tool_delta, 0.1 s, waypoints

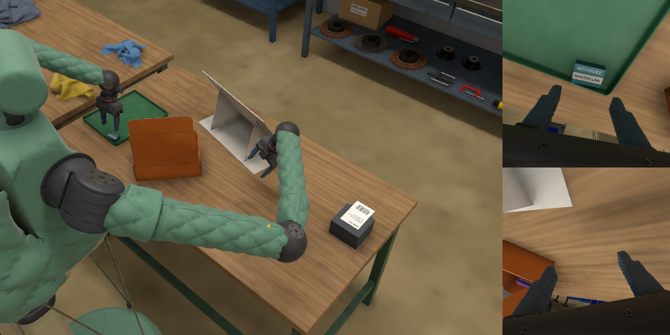R 34 1356 1345, -50 86 6, 56 38 -74, 80. L -596 1388 1620, -12 98 -18, 83 0 -55, 64. Base. Camera 2251, 1 71 70, 100 -1 0

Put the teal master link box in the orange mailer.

R499500500500500500500 L510499533500500499496 B500500500
